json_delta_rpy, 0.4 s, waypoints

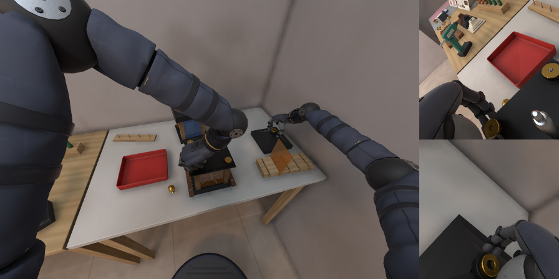R 711 -352 76, 2 0 -100, 95 31 2, 47, tips 15 16 124, 24 78 125, 6 78 126, -10 40 66, -22 39 60. L 415 49 180, 1 0 -100, 4 -100 0, 18, tips 17 -29 124, 23 -63 125, 6 -62 124, -10 -43 56, -22 -42 51. Base. Head 0 45. Camera 130 -1 590, 71 0 -70, 0 -100 0

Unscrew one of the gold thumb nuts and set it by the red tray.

{"right": {"position": {"x": 0.7, "y": 1.0, "z": 0.2}, "thumb": {"thumb_x": 0.1, "thumb_y": 0.1, "thumb_z": 0.0}, "index": {"index_x": 0.0, "index_y": 0.8, "index_z": 0.0}, "middle": {"middle_x": 0.0, "middle_y": 0.9, "middle_z": 0.0}, "ring": {"ring_x": -0.1, "ring_y": 0.1, "ring_z": -0.6}, "little": {"little_x": 0.3, "little_y": 0.0, "little_z": 0.0}}, "left": {"position": {"x": 0.3, "y": -0.2, "z": 0.8}, "rotation": {"roll": 0.0, "pitch": 0.0, "yaw": 8.9}, "grip": 0.21, "thumb": {"thumb_x": -0.2, "thumb_y": 1.7, "thumb_z": 0.1}, "index": {"index_x": -0.2, "index_y": -1.8, "index_z": 0.2}, "middle": {"middle_x": 0.0, "middle_y": -2.2, "middle_z": 0.3}, "ring": {"ring_x": -0.1, "ring_y": -0.2, "ring_z": -0.3}, "little": {"little_x": 1.2, "little_y": 0.4, "little_z": 0.8}}, "head": {"pan": 0.0, "tilt": 0.1}}
